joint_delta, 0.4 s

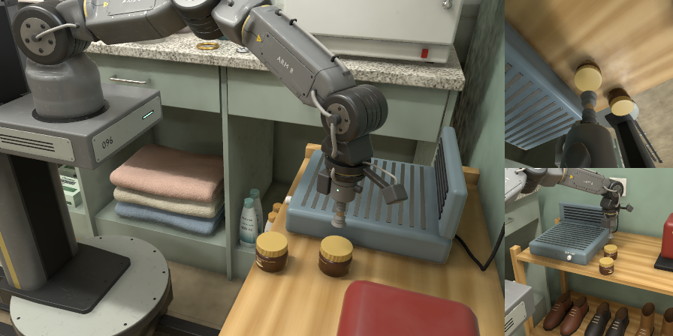R joints -9 74 -47 56 50 67 169, 680 -124 97, 0 0 -100, -35 -93 0, 40. Torso joints 375. Camera 721 -706 523, -27 83 -49, 95 32 1

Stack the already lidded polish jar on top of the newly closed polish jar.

R505508502488500500502500
